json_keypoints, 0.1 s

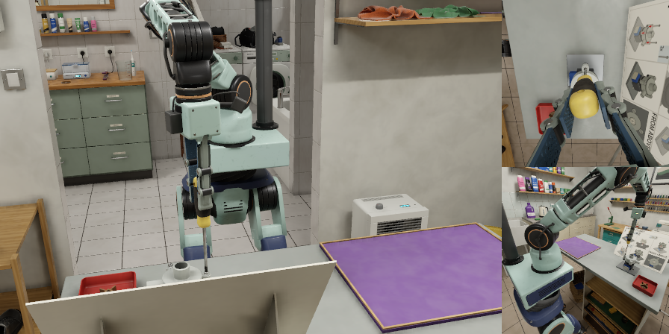R 588 -161 275, 0 0 -100, 97 26 0, 31. Base. Camera 1452 -251 636, -92 20 -34, 22 97 -2
{"arm": {"points": [587.8, -161.3, 394.7, 563.8, -167.2, 274.6, 612.6, -154.2, 274.8]}, "base": [0.0, 0.0, 0.000]}

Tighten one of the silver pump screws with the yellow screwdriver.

{"arm": {"points": [588.4, -158.7, 390.7, 578.3, -157.0, 270.7, 597.9, -161.1, 270.7]}, "base": [-0.1, 0.0, 0.000]}
